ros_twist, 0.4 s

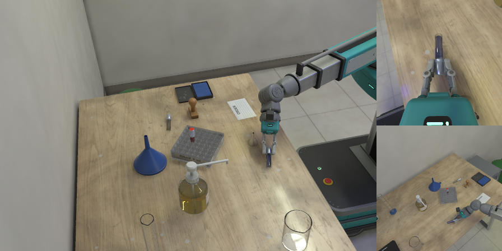R 695 394 40, 27 75 -60, 94 -34 0, 16. Camera 1092 1304 958, -11 -77 -63, -98 20 -6

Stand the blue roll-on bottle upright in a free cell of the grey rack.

twist: {linear: {x: 0.000, y: 0.001, z: 0.099}, angular: {x: -0.01, y: 0.00, z: 0.00}}
gripper: {position: 0.000}
